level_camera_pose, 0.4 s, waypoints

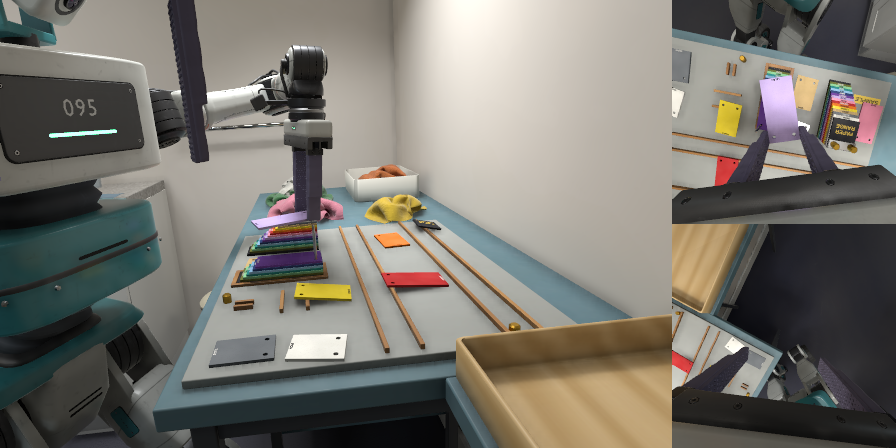R -176 17 306, 0 100 0, -90 0 -44, 128. L -66 169 757, -7 100 0, -42 -3 91, 55. Base. Camera 294, -2 26 97, 100 7 0
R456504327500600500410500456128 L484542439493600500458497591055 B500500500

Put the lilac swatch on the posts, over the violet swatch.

L481542431491600499491500600046
